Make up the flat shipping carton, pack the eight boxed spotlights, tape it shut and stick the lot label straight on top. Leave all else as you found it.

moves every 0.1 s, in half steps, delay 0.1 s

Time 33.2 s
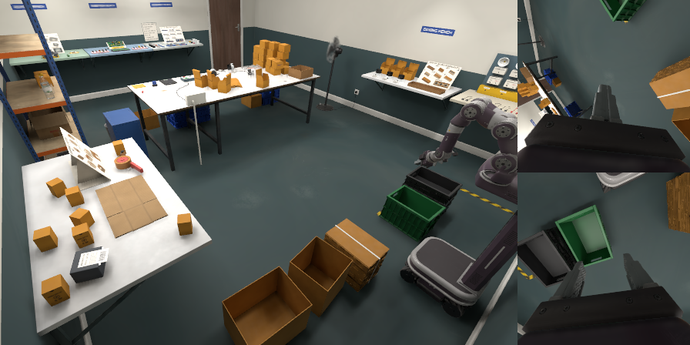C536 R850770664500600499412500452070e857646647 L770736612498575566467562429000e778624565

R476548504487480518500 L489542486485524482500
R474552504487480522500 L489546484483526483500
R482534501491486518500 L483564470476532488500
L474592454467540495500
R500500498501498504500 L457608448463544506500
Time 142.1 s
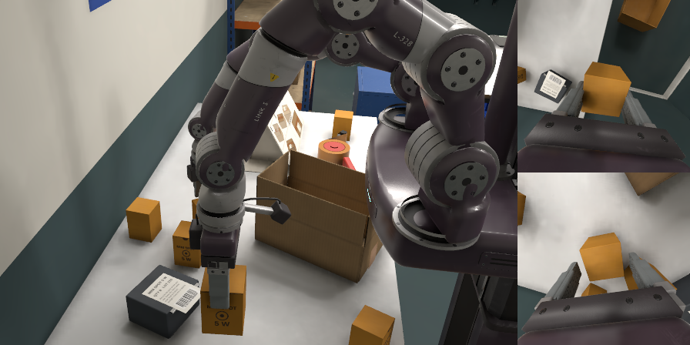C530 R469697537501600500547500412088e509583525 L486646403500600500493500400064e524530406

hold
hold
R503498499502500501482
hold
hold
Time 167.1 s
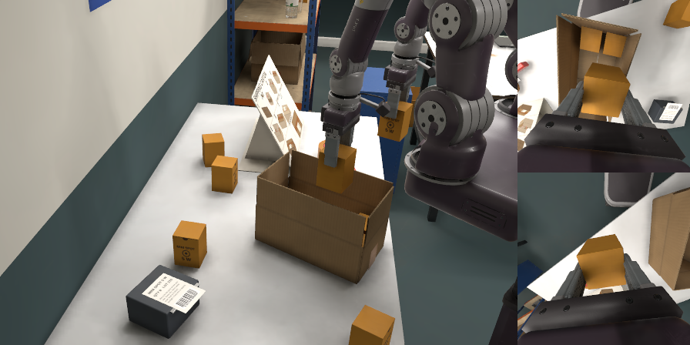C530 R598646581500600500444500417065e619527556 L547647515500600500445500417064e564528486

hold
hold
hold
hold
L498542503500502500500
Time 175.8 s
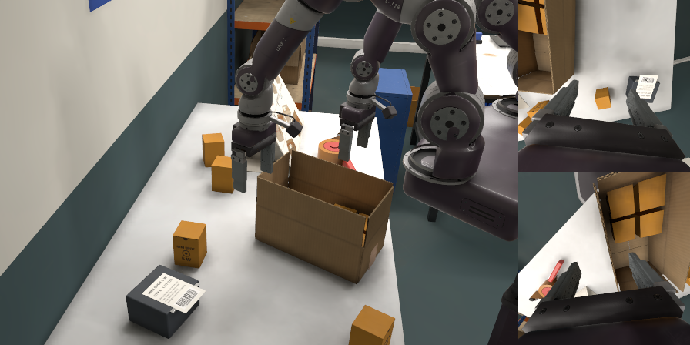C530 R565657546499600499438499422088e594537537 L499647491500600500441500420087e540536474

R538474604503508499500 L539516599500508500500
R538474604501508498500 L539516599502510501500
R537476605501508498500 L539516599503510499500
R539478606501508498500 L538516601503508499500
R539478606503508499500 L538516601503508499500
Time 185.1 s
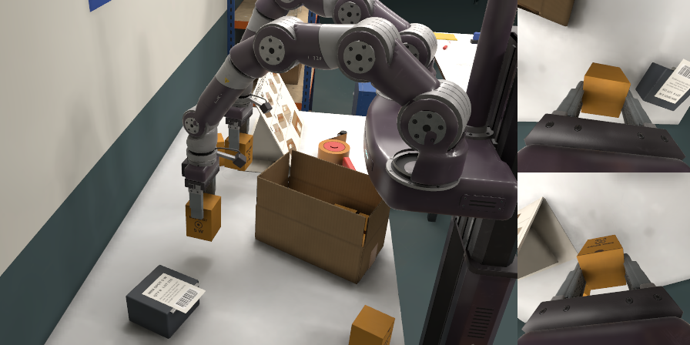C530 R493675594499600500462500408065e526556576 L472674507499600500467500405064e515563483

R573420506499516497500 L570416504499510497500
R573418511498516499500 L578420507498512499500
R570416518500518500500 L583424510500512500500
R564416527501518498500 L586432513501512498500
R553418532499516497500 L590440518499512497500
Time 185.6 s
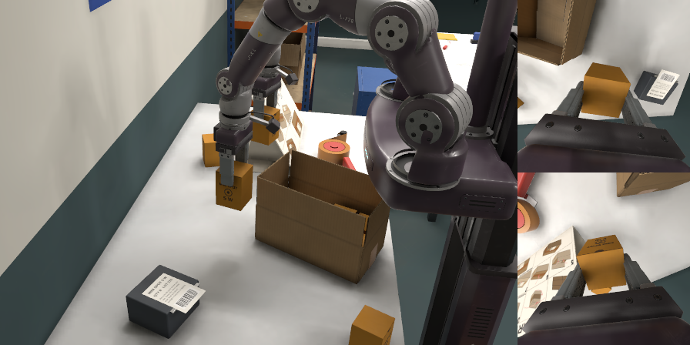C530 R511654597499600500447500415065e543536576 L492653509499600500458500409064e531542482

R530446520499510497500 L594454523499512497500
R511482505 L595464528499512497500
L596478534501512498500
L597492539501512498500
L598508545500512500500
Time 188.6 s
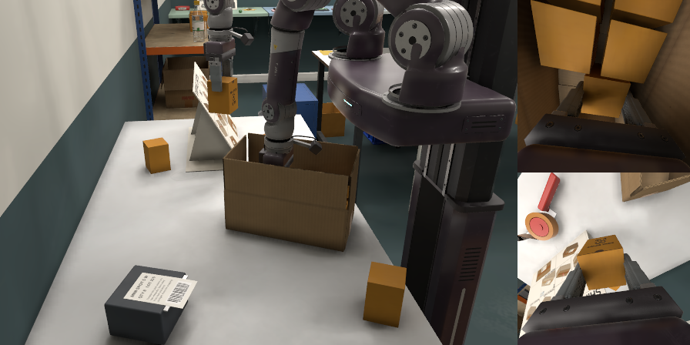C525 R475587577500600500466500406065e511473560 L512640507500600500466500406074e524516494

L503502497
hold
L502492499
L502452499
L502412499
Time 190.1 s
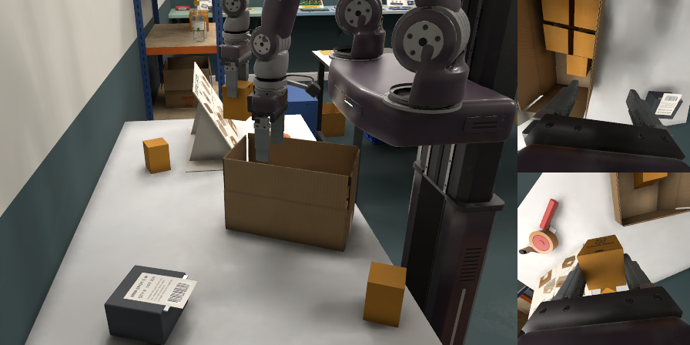C525 R489586557501600505466505406065e517467549 L505597481499600501466501406087e532478468

R566492414503500497500 L472476387
R566494414503500497500 L472478387
R566498414503500497500 L470476386
R567504416503500497500 L470476386
R567512416502500496500 L472474387497500500500
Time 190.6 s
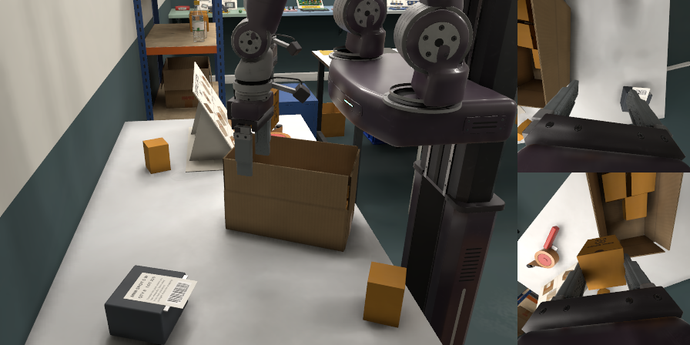C525 R505585535502599510466510407065e525462534 L496591451500600501466501406087e530473450

R563516422502500496500 L474476396
R540512455 L484484435
R517504486 L495492475
Re510504505 Le500498500
hold
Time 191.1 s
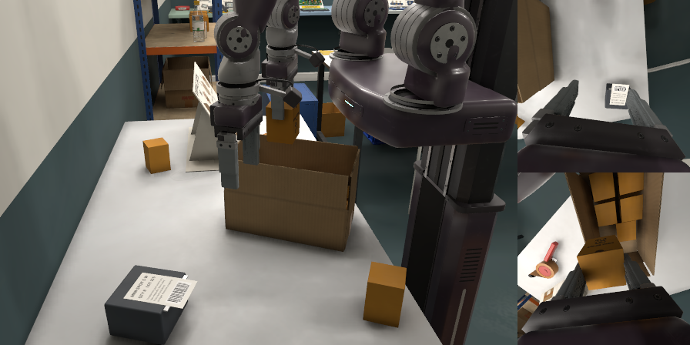C525 R515588522504599512466512407065e529464523 L492587433500600500466500406087e530472439

hold
hold
L502500499
hold
R501504502
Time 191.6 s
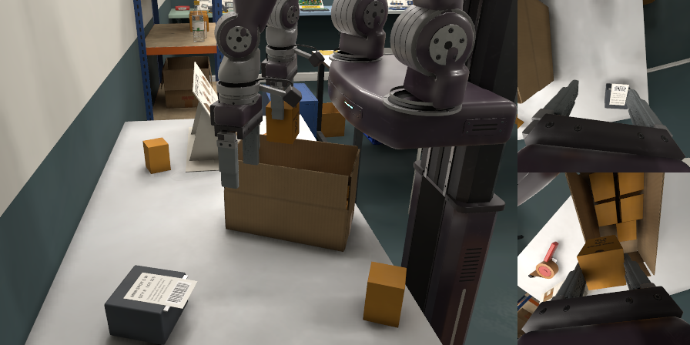C525 R515588522504599511466512407065e530464524 L492587433500600500466500406087e530472439

R503534500
R503566500
R503580500
R504580502
R507578508
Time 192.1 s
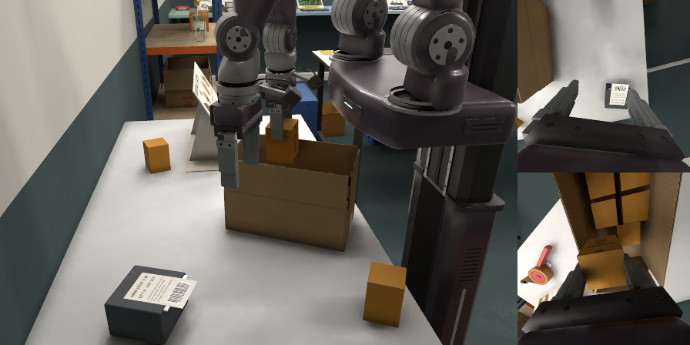C525 R515603522505599512466513407065e523475520 L491587433500600500466500406087e530472439

R509580511
R507580508
R503578497498500501500
R506562476487500506500
R507546459477500510500
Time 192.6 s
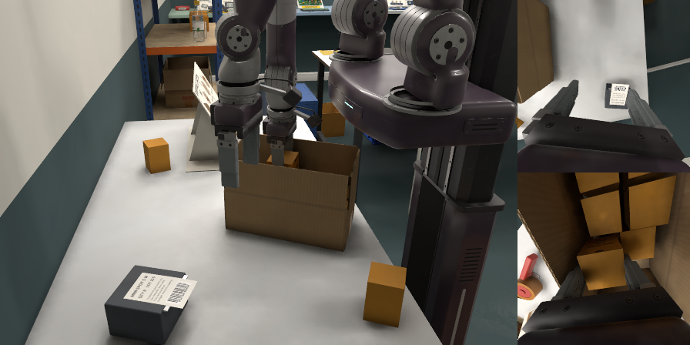C525 R516625522504599510466511407065e521498519 L492587434500600500466500406087e530472439

R506524471482500507500
R505510490
R504502505
R503500513499500498500
R506498519
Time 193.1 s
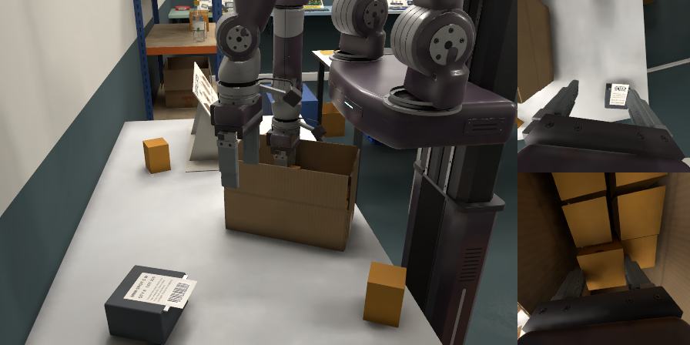C525 R517631519500600500466500406065e525505522 L492587433500600500466500406087e530472439

R506506513e492506507 Le500498500
R504516507501500502500e486516496
R504520505e485520492 Le500498500
R501522504
R503520503501500502500e485522492
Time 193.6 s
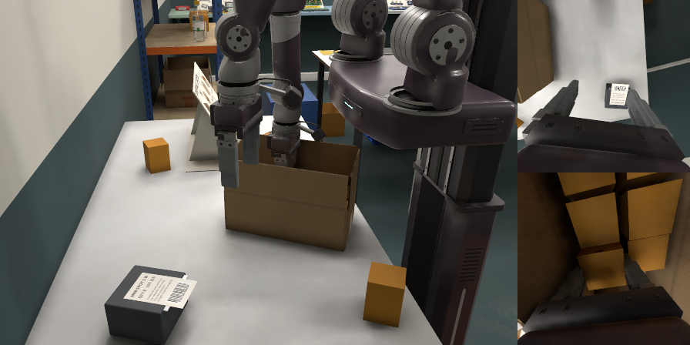C525 R518635521501600500466500406065e523507522 L492587434500600500466500406087e530472439

R504518502
R503516500e484518493
R503516500500500500510
R503508500500500500507
hold
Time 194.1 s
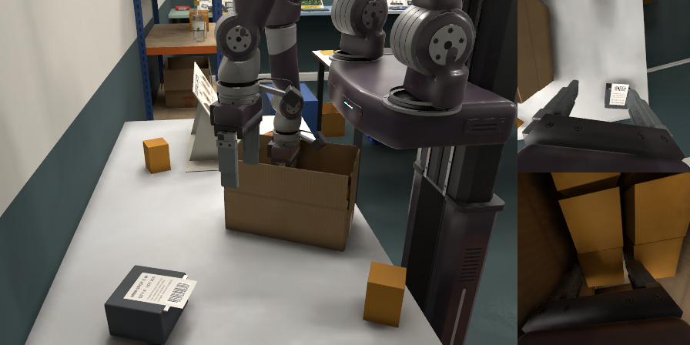C525 R518640521500600501466501406074e518513521 L492587434500600500466500406087e530472439

hold
R500488500
R496450501e491452502 Le506502498
R491414505e491414505 Le506504500
R491398505
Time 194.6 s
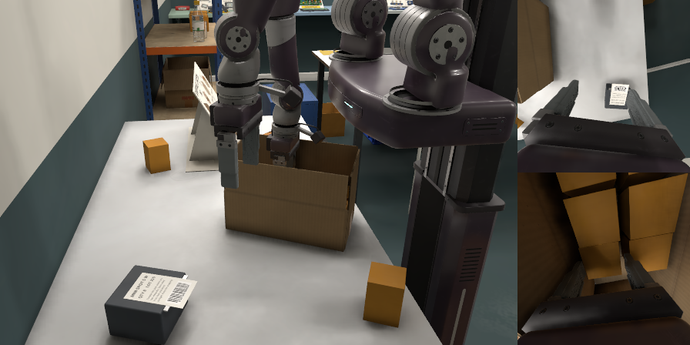C525 R517633521500600500466500406072e518508521 L492587433500600500466500406087e530472439

R491396505500500500516
R488398508500502500500
R483404517502508499500
R467420544502522499500
R454440566502532499500
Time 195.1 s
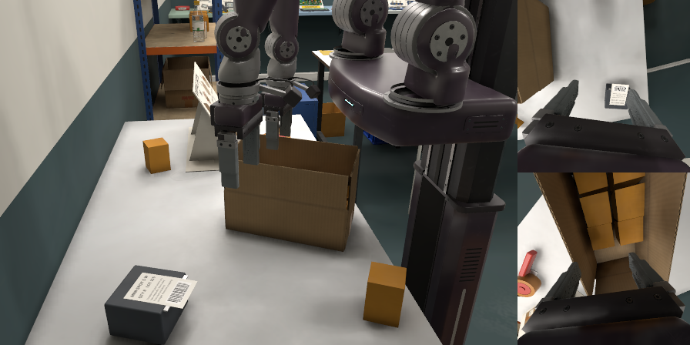C525 R512606524499600500461499408088e526482527 L492587433500600500466500406087e530472439

R457460563500530497500
R463474555502524499500
R466478550503522500500
R466480550503524500500
R461478560502528499500
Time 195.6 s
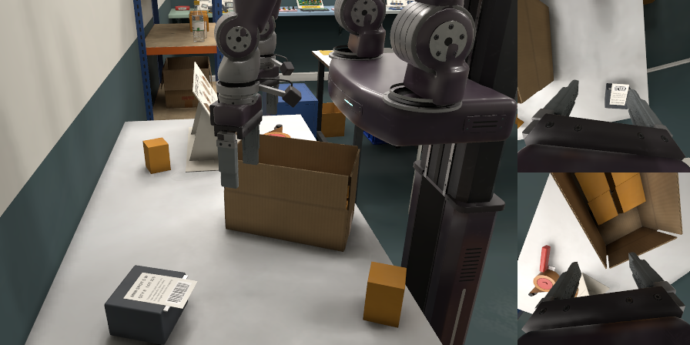C525 R501597539500600499440499420088e528475538 L492587434500600500466500406087e530472439

R455476570502530499500
R449476578503534500500 L510520475500482500500
R444474588503538500500 L523548441500458500500
R439472592503540500500 L532564420500446500500
R439472592503542500500 L536568413500442500500
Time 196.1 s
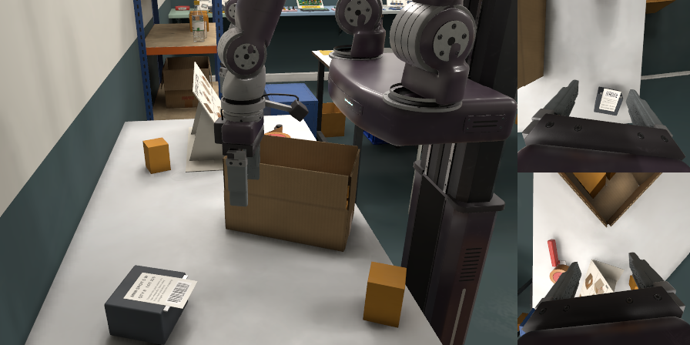C525 R488590560500600499418500443088e524475548 L495594425500600500485500401087e528475435

R441476593503540500500 L536568413498442501500
R442478598503540500500 L535568415498440501500
R441478601501542502500 L535568415497440500500
R444480598501542502500 L535568415497442500500
R449486600503540500500 L535568415497442500500
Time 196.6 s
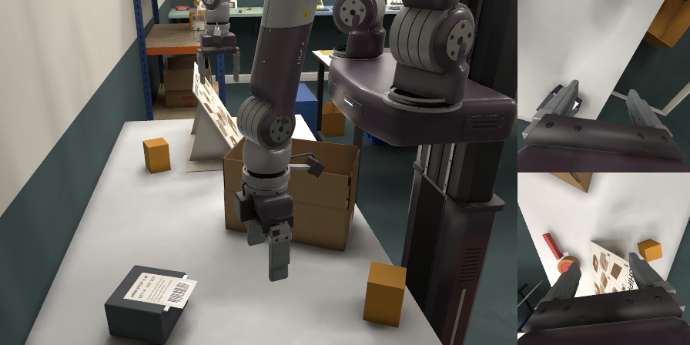C525 R471584585500600499403500478088e517479561 L503613402500600501539501408087e524489416

R451492603503540500500 L535568415497442500500
R469496574503530503500 L527546440497458500500
R491498532 L513518475
Re485482510
hold
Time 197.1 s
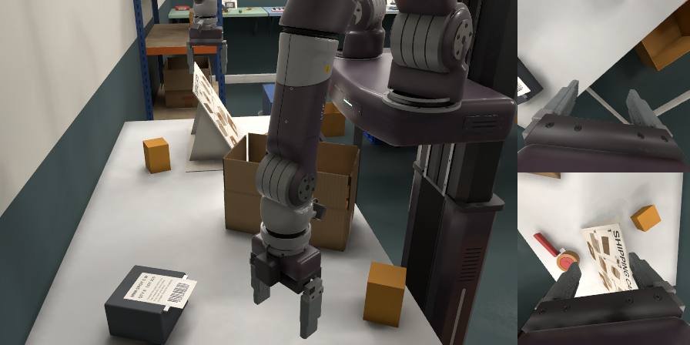C525 R463582603500600500400500502088e511487571 L509625387500600501568500427087e525502402

R500498500502500499500
hold
hold
R503498500
hold
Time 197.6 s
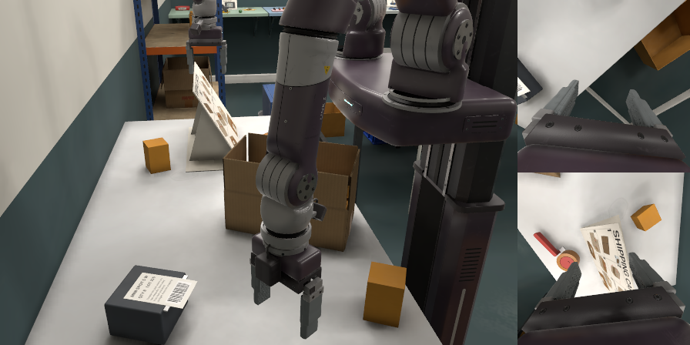C525 R463582603500600500400500502088e511487571 L509625387500600500568500427087e525502402

B500499502
B498492510
B495480524
B493468538
B492458550
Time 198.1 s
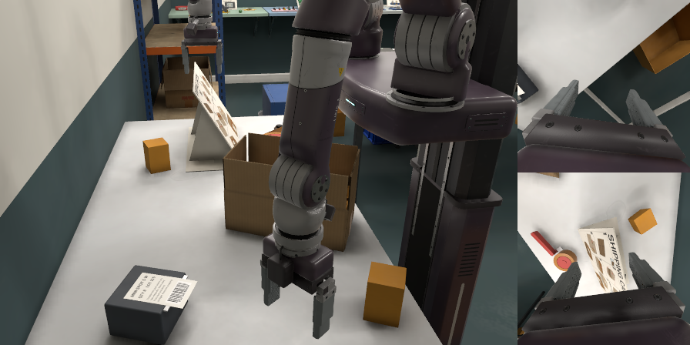C525 R457582602500600501400500495088e507487574 L517625390500600501573500432087e532502407

B490449561
B489443568
B489441571
B490441571
B490444568
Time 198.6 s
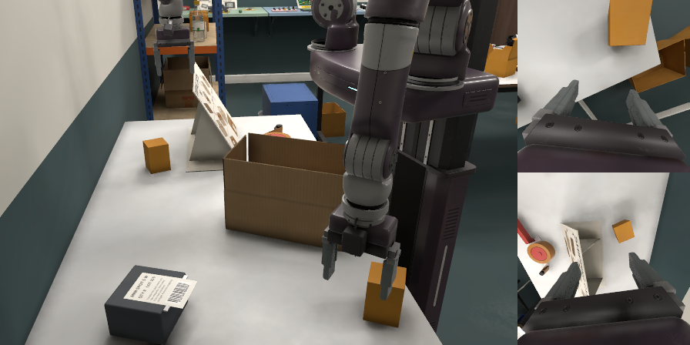C525 R436582600500600500404500473088e493487582 L543625407500600500586500450087e551502423

B490448562
B492456552
B493466541
B495478527
B498491512
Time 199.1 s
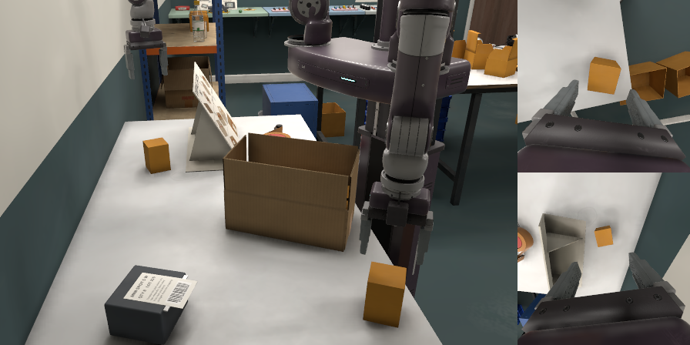C525 R418583594500600500411500454088e475487588 L561625426500600500595500468087e569502446

hold
hold
hold
hold
L501496504
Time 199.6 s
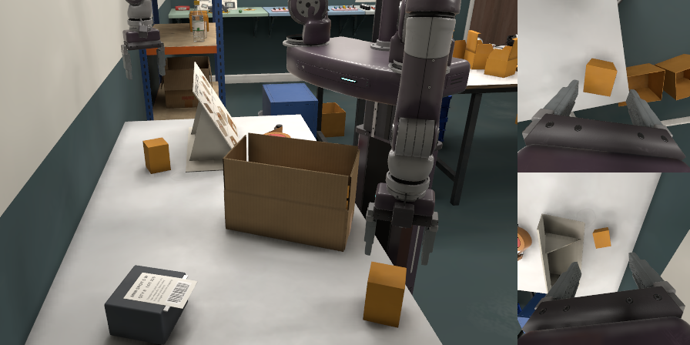C525 R418582592500600501412500453088e475487588 L562625426500600500595500469087e569502447

hold
hold
hold
R503540503
R504582507
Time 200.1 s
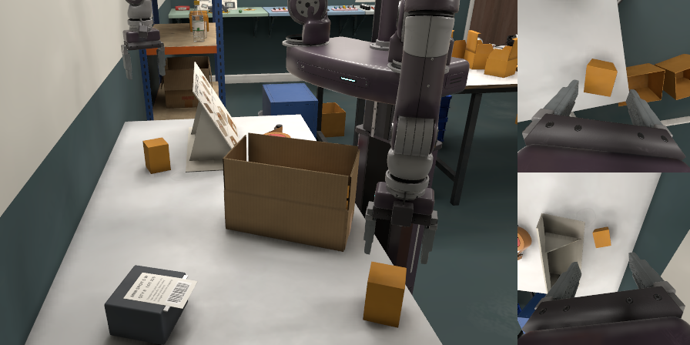C525 R417583592500600500411500453088e475487588 L562625426500600500595500469087e569502447

R504598507
R504598507500502500500
R502596506
R505596506
R507598505500500503500
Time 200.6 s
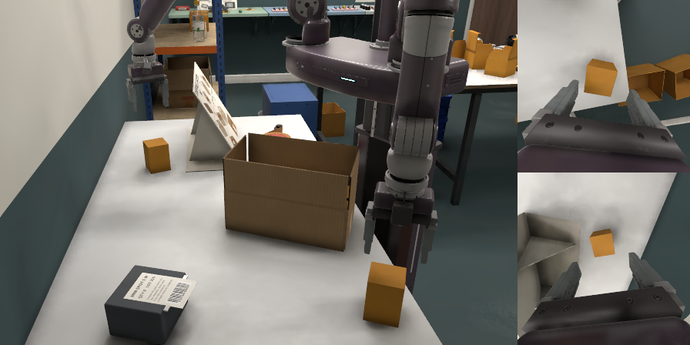C525 R418609594501600500411501454088e467502589 L562625426500600500595500469087e569502447

R504592505
R503556503
hold
hold
hold
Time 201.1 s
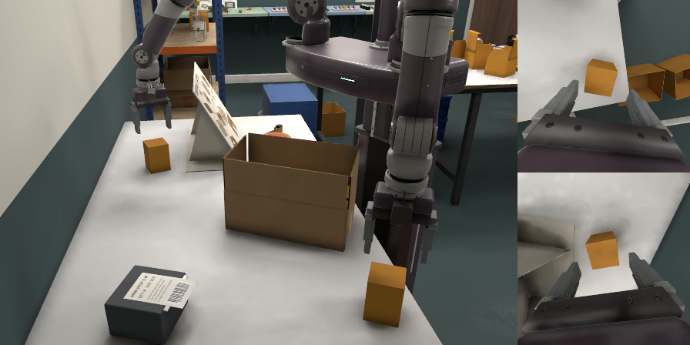C525 R418625595500600500411500455088e463515590 L562625426500600500595500469087e569502447

L496524498500502500500
R501506502 L489550496
R501536504 L490556498500502500500
R501566507 L494552500
R501576507 L497548500
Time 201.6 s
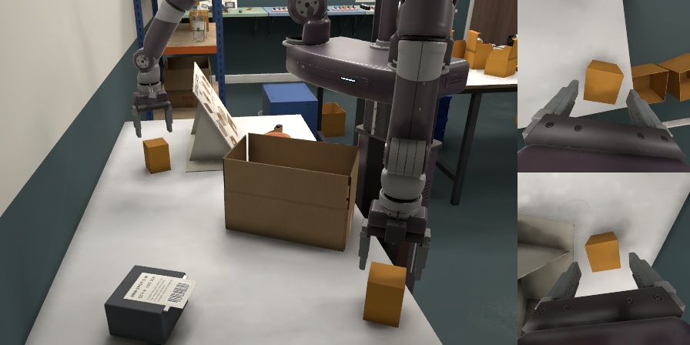C525 R418630595500600500411500454088e463518590 L560635425500600500595500467087e567510444

R501566504498500501489 L500542500498500501489
R501538502 L503526503
R503512500
L503498500
R503498500500500500481 L502498499500500500481
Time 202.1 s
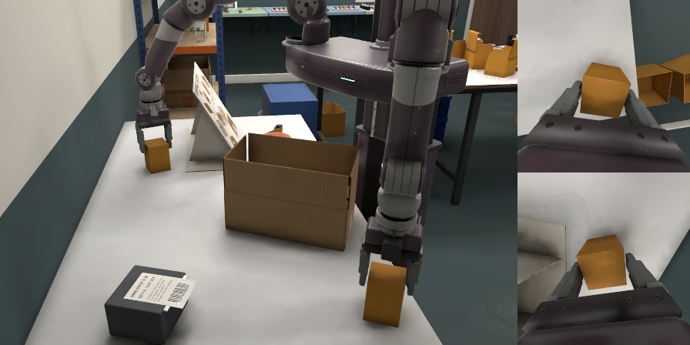C525 R418642596500600500411500454077e461530591 L560643425500600500595500467076e566518442

hold
hold
hold
R501498502501500502492 L501500502500502500492
hold
